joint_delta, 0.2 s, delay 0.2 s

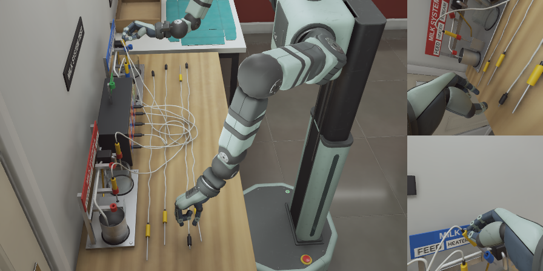R joints 96 49 22 92 -59 39 -31, 623 -304 225, 77 52 -37, 64 -63 43, 0, tips 13 38 102, 20 46 105, 5 46 104, -8 35 53. L joints 123 41 -13 116 -7 40 -55, 425 432 85, 1 33 -94, -100 1 -1, 12, tips 13 -22 104, 12 -57 105, 5 -36 62, -8 -34 55. Torso joints 834. Base. Camera 437 1113 1039, -6 -73 -68, -100 7 1

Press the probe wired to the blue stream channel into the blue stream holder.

R490500499489493494504500t500499500i499499500m500500500r500500500 L500500500500501500501499t500500500i500500500m500500500r500500500 B500500500
